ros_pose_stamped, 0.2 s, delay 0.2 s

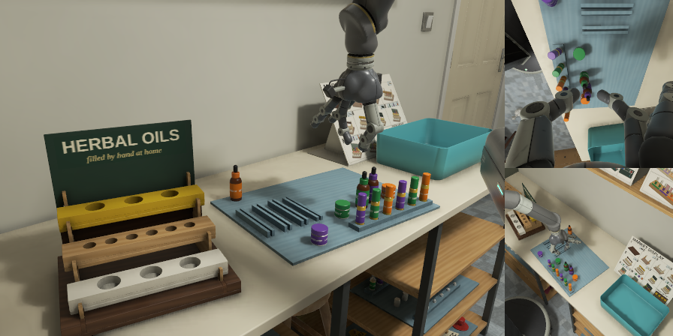R 385 -370 198, -1 -12 -99, 75 -65 7, 30, tips 0 -28 176, 30 124 158, 0 25 178, -30 124 157. Base. Camera 297 629 475, 32 -89 -34, -94 -34 0
pose: {position: {x: 0.3854, y: -0.3697, z: 0.1982}, orientation: {x: 0.909, y: 0.412, z: -0.030, w: 0.051}}
gripper: {position: 0.0302}
thumb: {thumb_x: 0.0000, thumb_y: -0.0283, thumb_z: 0.1756}
index: {index_x: 0.0303, index_y: 0.1240, index_z: 0.1577}
middle: {middle_x: 0.0000, middle_y: 0.0252, middle_z: 0.1778}
ring: {ring_x: -0.0303, ring_y: 0.1243, ring_z: 0.1574}
base: {forward: 0.0000, left: 0.0000, turn_left: 0.000}

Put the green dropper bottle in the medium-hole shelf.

pose: {position: {x: 0.3597, y: -0.3942, z: 0.1476}, orientation: {x: 0.906, y: 0.413, z: -0.064, w: 0.061}}
gripper: {position: 0.0307}
thumb: {thumb_x: 0.0000, thumb_y: -0.0279, thumb_z: 0.1758}
index: {index_x: 0.0303, index_y: 0.1251, index_z: 0.1567}
middle: {middle_x: 0.0000, middle_y: 0.0264, middle_z: 0.1780}
ring: {ring_x: -0.0303, ring_y: 0.1246, ring_z: 0.1572}
